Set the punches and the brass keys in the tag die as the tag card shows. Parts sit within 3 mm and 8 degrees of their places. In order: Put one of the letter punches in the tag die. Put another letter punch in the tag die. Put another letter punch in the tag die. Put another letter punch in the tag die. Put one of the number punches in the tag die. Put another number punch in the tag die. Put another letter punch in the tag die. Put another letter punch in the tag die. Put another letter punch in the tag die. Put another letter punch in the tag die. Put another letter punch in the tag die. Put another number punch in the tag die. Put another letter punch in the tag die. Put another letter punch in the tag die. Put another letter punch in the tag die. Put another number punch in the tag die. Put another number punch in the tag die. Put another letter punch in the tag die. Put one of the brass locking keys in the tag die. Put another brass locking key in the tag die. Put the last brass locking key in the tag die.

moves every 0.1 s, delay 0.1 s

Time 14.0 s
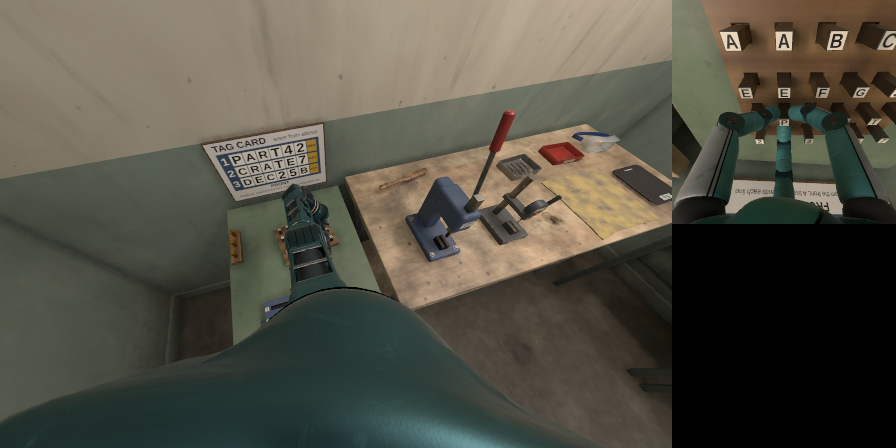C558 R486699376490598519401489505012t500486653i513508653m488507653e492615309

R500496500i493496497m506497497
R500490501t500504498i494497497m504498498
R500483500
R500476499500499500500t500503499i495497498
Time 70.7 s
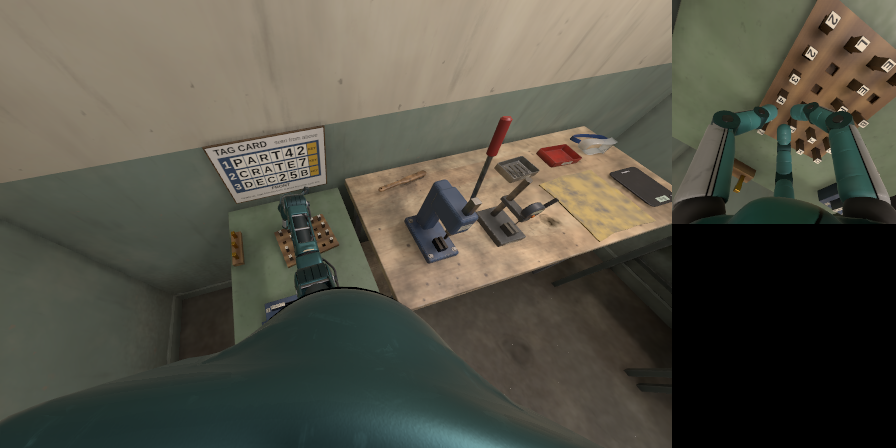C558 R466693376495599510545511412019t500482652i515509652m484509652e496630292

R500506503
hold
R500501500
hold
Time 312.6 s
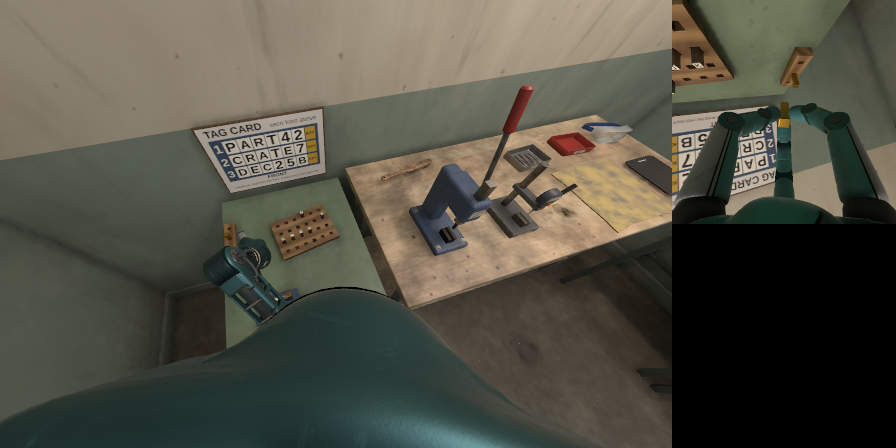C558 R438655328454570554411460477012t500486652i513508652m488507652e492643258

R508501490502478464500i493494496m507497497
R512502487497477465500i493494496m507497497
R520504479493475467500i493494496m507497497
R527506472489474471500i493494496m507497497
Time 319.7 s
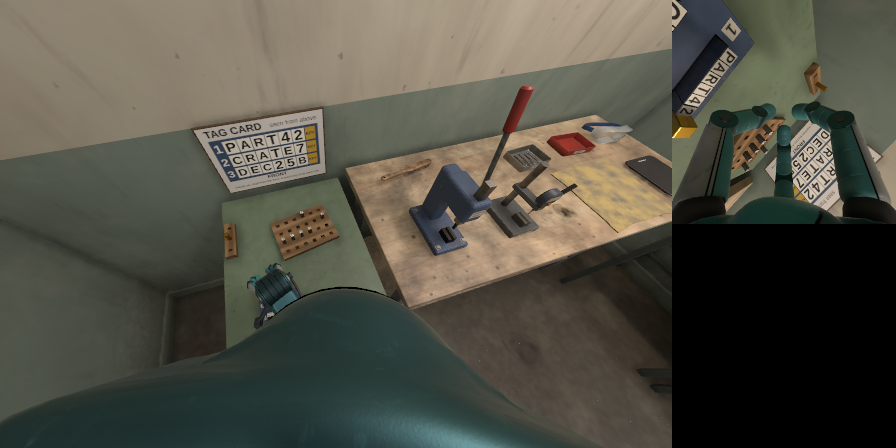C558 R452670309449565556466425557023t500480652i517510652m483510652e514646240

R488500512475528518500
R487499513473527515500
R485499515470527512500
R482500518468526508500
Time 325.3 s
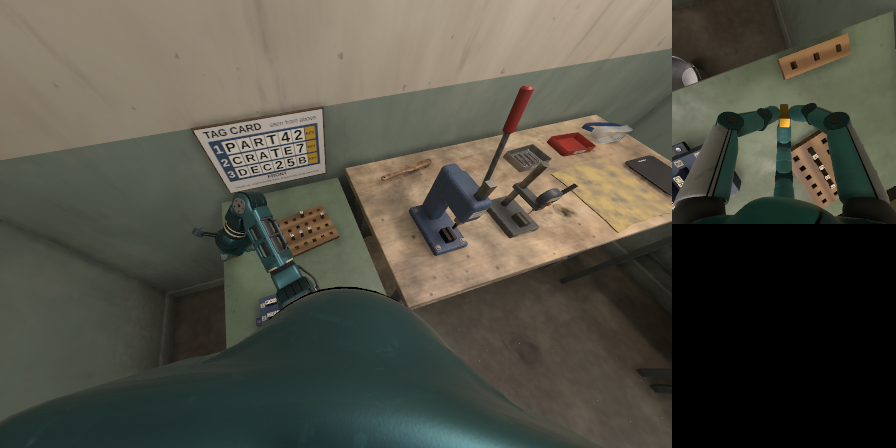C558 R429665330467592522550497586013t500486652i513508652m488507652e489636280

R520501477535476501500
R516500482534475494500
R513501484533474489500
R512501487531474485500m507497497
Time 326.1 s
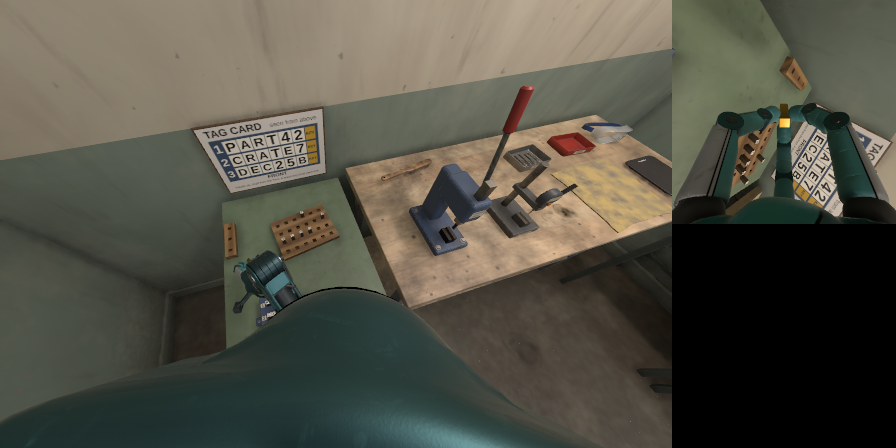C558 R443664316444561557472422556013t500486652i513508652m487507652e507646248

R513500492521472474500
R511500490519472472500
R508499486517472472500
R508498484515472471500
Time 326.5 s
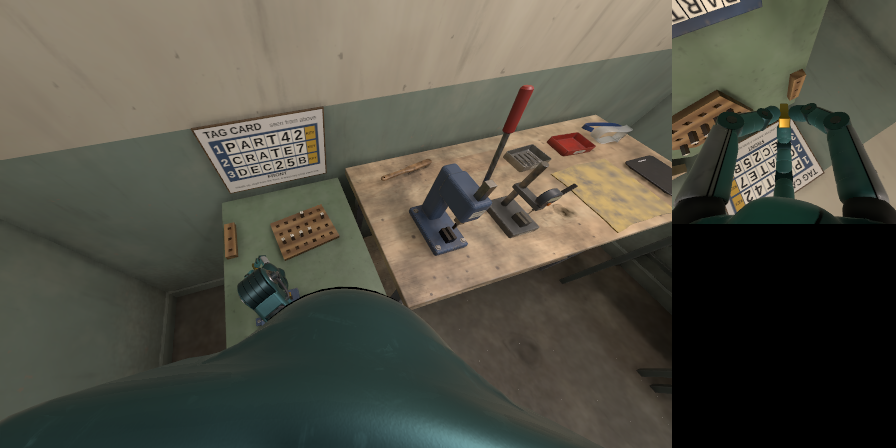C558 R449664311445565552425434503013t500486652i513508652m487507652e512647243

R510499485514472469500
R513499485511472468500
R516499483509473468500
R519499480506472468500
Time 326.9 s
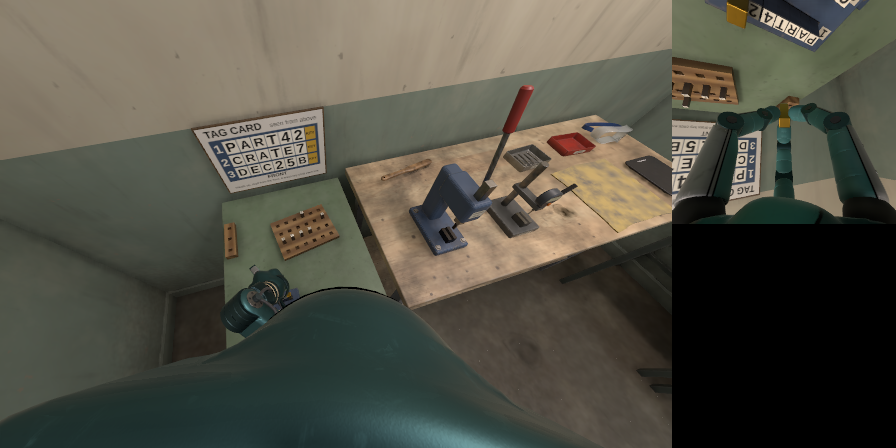C558 R453664305456577545412471463013t500486652i513508652m487507652e513647243

R521499477502471468500
R523499475498472471500
R525499474495473475500
R524500475492475479500
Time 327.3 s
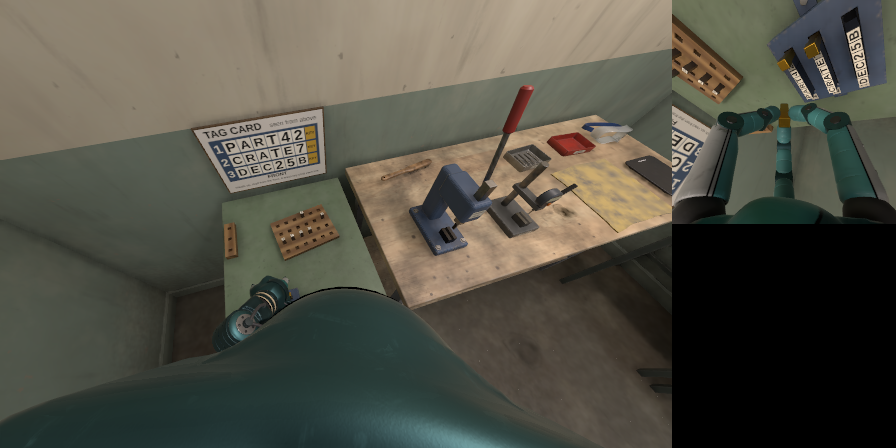C558 R463664294478591534432511427013t500486652i513508652m487507652e517646242

R522500478490477483500
R518501481489480486500
R514502485488484489500
R511505488488489491500
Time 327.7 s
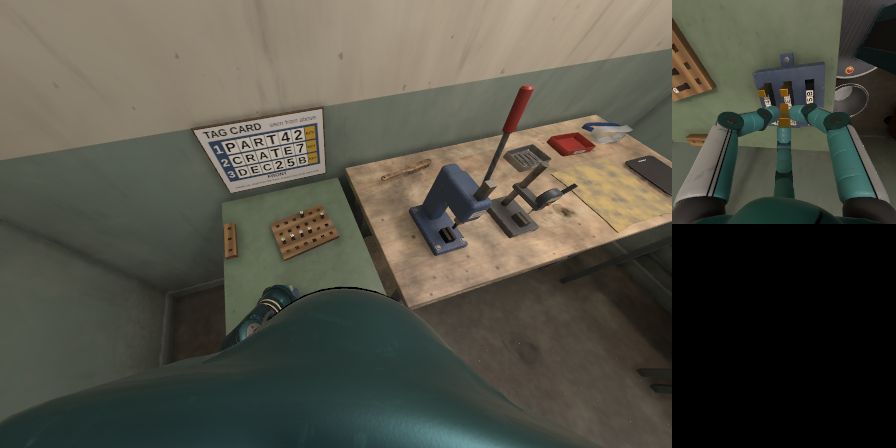C558 R473664283497599515469513406013t500486652i513508652m487507652e522646240

R509508491490494494500
R507509494493497497500
R504509497
R501506499499500500500
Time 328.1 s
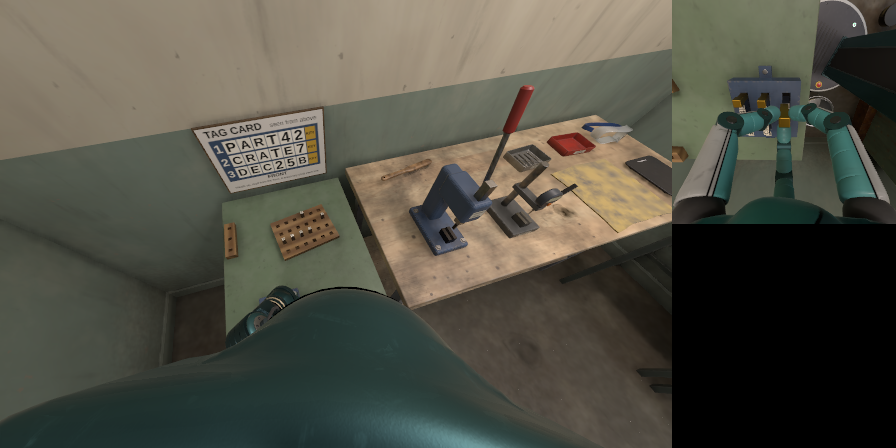C558 R478668279504600501478502403013t500486652i513508652m487507652e523645239

hold
hold
hold
R500503500501499498500
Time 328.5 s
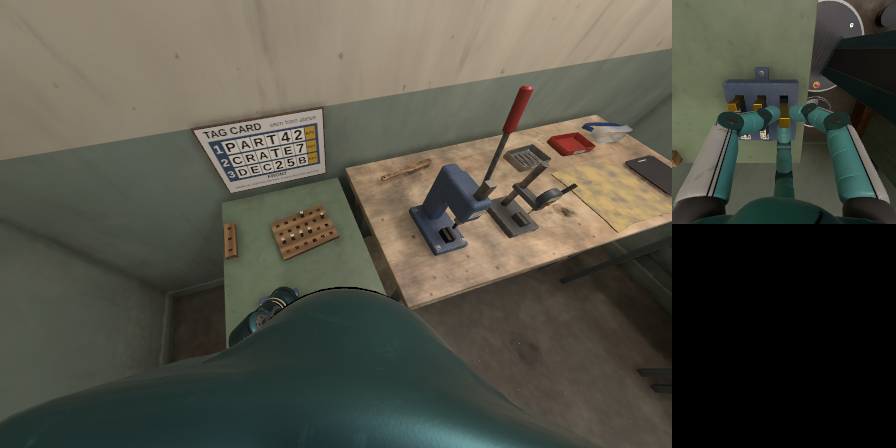C558 R478669279504600501478502403013t500486652i513508652m487507652e523645239

R500506500501499496500
R500509500
R499510500500500499500
R498510499
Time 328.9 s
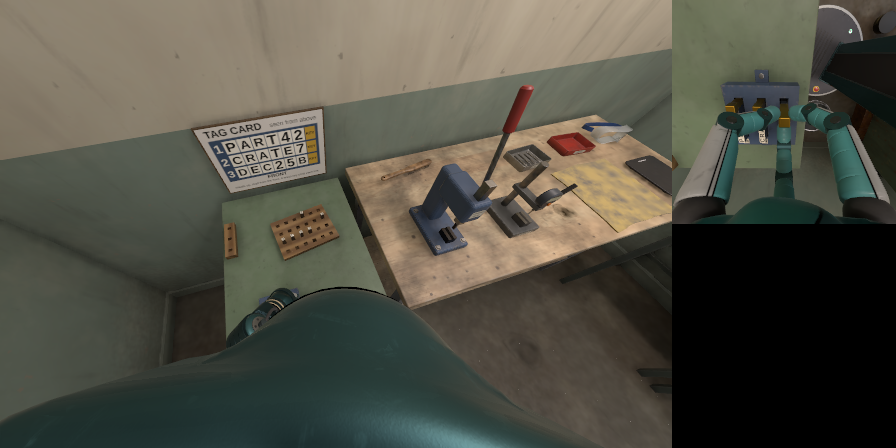C558 R478672279507600502479503402013t500486652i513508652m487507652e524645239

R498509499
R500509500
R500510500
R500510500
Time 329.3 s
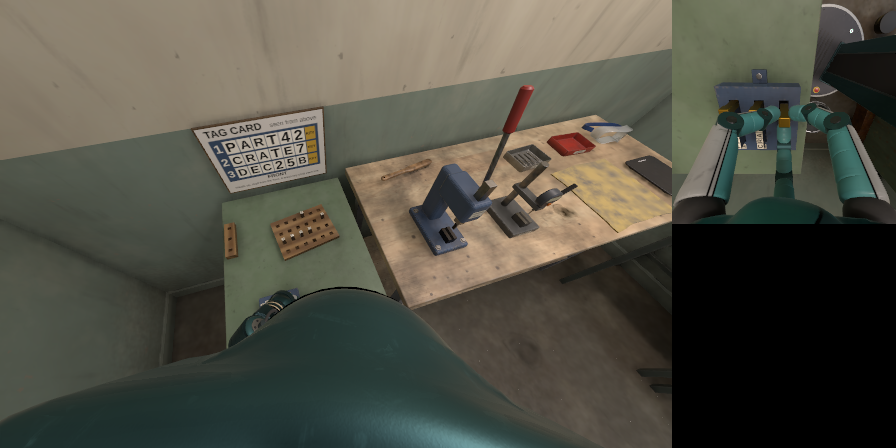C558 R477676279508600502479504402013t500486652i513508652m487507652e526645238

R500509500
R500507500
R500505500
R500503500
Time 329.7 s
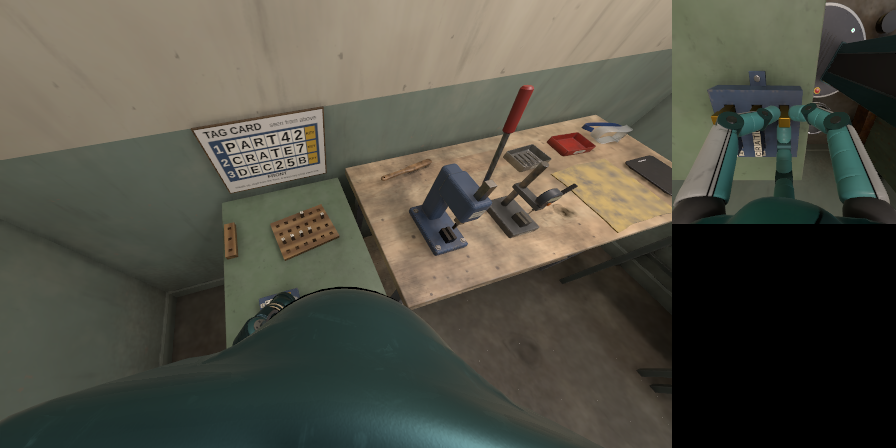C558 R477680279508600502479503402013t500486652i513508652m487507652e527645238

R501503500
Ri492495496m506498498
hold
hold
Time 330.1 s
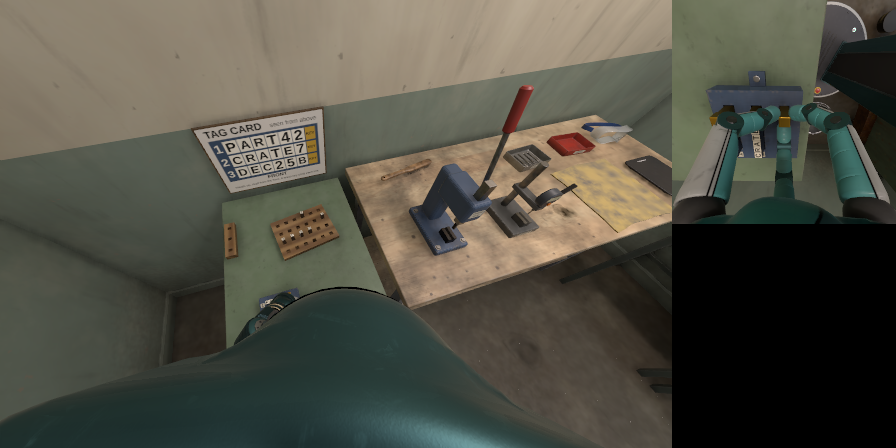C557 R477680279507600502479504402012t500486652i514508652m488507651e527645238

Rt500503499i496497498m503499499
Rt500499500i499500500m501500500
Ri501500500m499500500
Rt500499500i501501500m498501500
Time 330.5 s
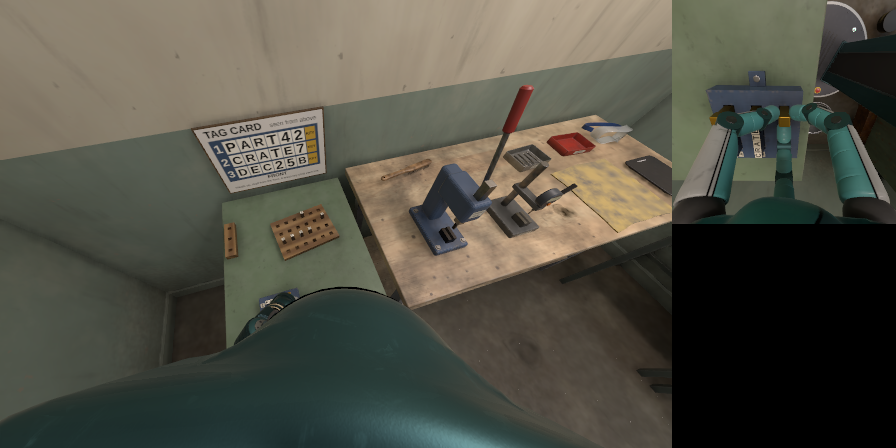C558 R477680279507600502479504402014t500484652i514508652m488507651e527645238

Rt500498500i502501500m497502501
Ri502501500
Rm496502501
Ri500500499
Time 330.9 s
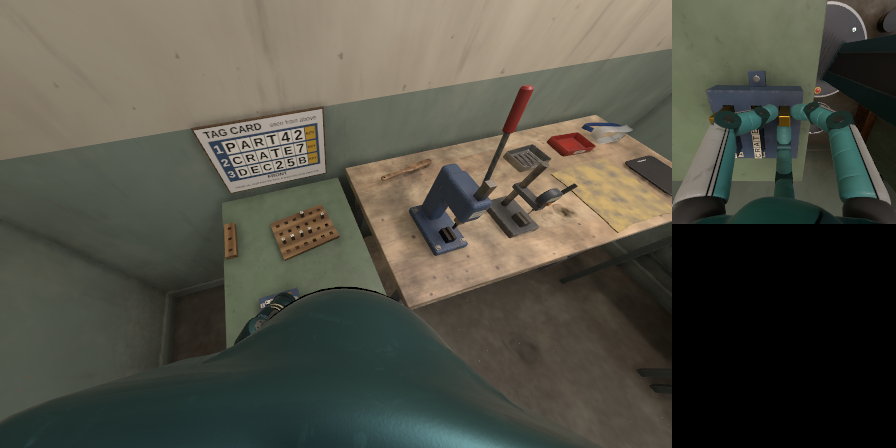C558 R477681279507600502479504402017t500482652i517510652m487507650e527645238

R500500500m495503502
R500496500
R500490500
R499483500t500499500i501500501m499501501
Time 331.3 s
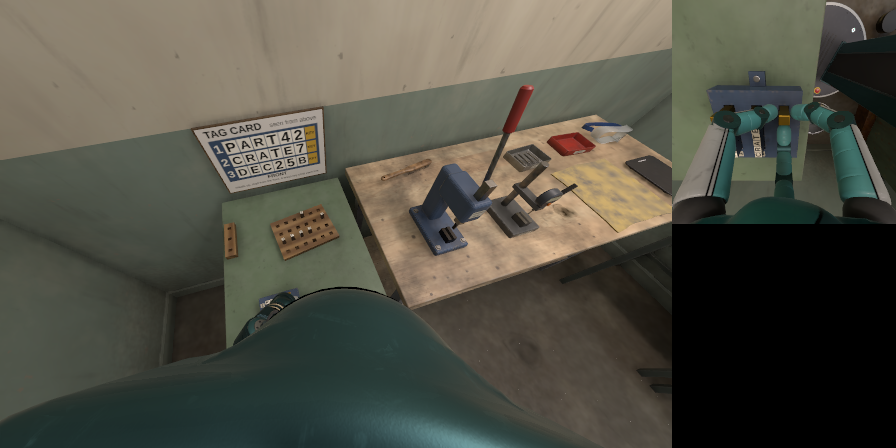C558 R477679279507600502479503402020t500482652i516509651m483510652e527645238

R494477500502497500500t500493500i505503501m496502500
R488473500504493501500t500488500i510506501m491505500
R483474500506491501500t500483500i514508500m487508500
R480478500506490501500t500482500i516509500m484509500
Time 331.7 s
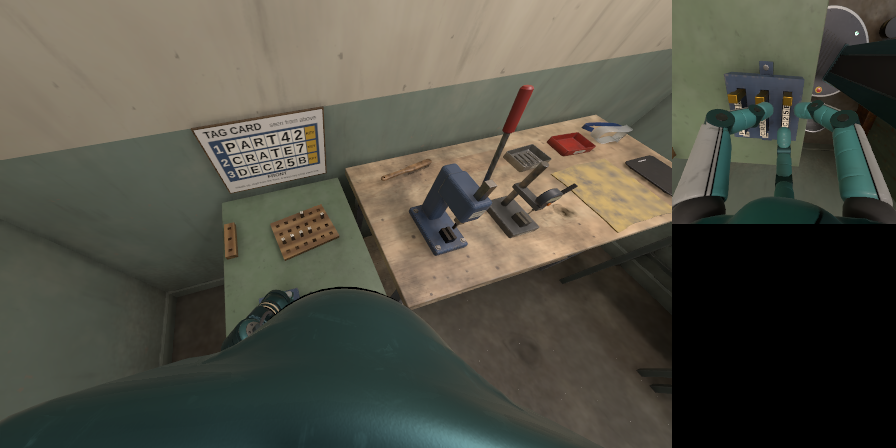C558 R473669279506600507485508401034t500474652i522513652m478513652e523646240

R479482500505491502500t500482500i517510500m483510500
R481485500505492502500t500482500i517510500m483510500
R485489500504493501500t500486500i513508500m487508500
R488491501502495500500t500492500
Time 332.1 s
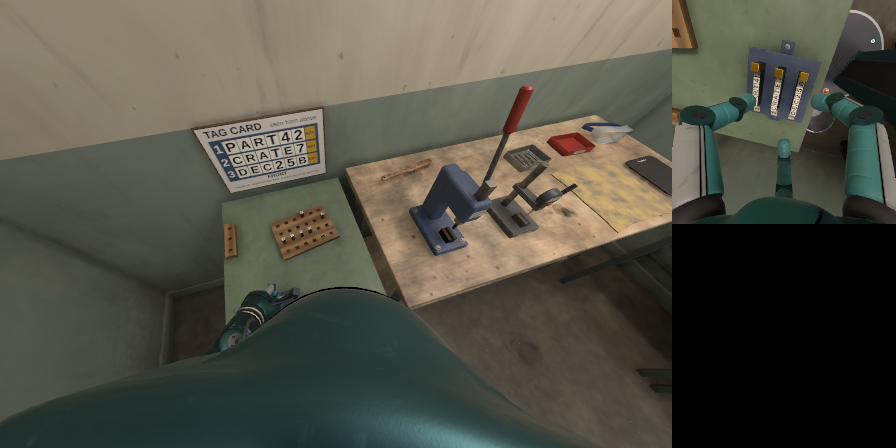C558 R465661279502599516498516401079t500451653i541524652m459524652e516646243

R491493501501497500500
R494495500501497501500
R497498500
R499499500
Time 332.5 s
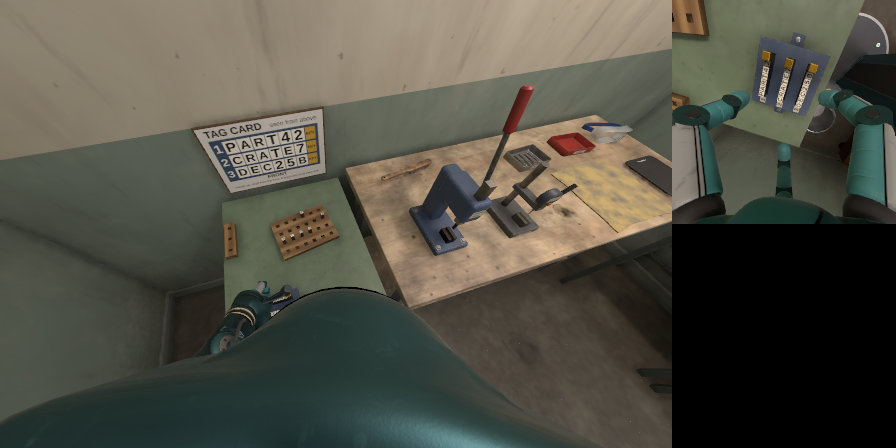C558 R461659280501598518504518402090t500446653i546527652m454527652e512647244

hold
hold
hold
hold
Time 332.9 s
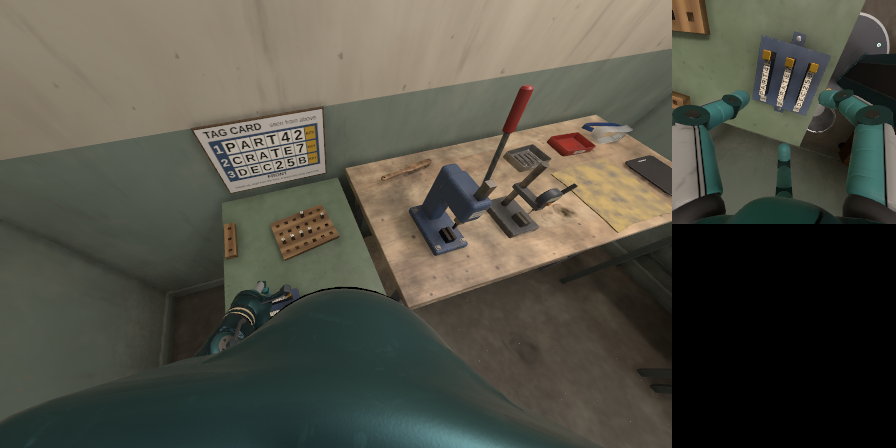C558 R461658280501598518504518402090t500446653i546527652m454527652e512647244

hold
hold
hold
hold
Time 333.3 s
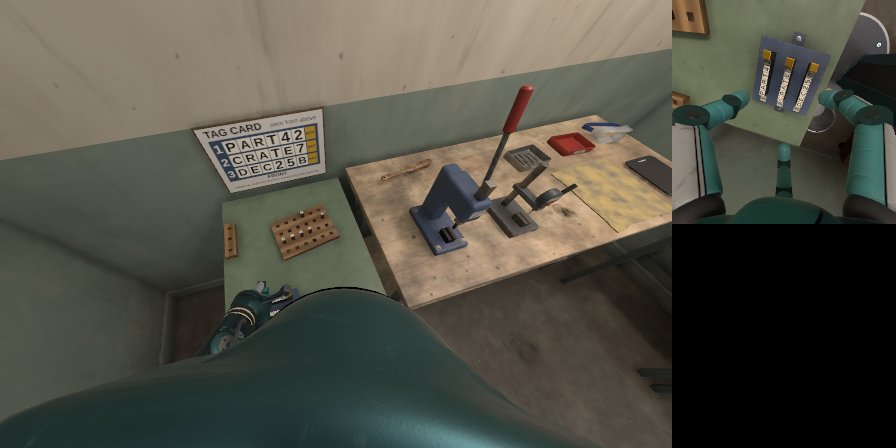C558 R461658280501598518504518402090t500446653i546527652m454527652e512647244

done
